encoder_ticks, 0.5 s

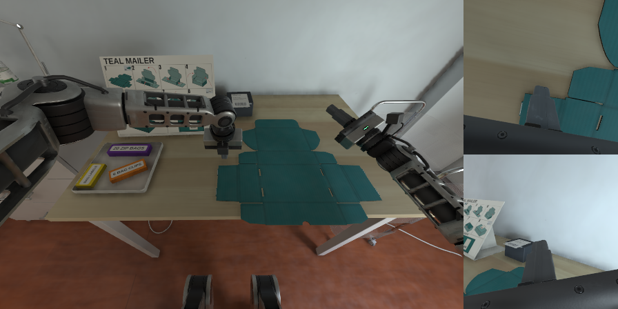R joints 11 48 -11 87 -22 29 53, 567 -313 927, 82 54 17, 47 -82 33, 0. L joints 85 14 -104 82 75 -70 72, 504 25 785, 21 0 -98, -1 -100 0, 0. Torso joints 344. Base. Head 0 48. Camera 119 0 1215, 67 0 -74, 0 -100 0
2169,2588,1920,3043,1800,2378,2650,0,3016,2209,866,2982,2905,1247,2867,0,344,0,0,2048,2047,2594

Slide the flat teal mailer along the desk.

2148,2644,1840,3057,2181,2136,2346,0,3016,2209,866,2982,2905,1247,2866,0,344,0,0,2048,2047,2594
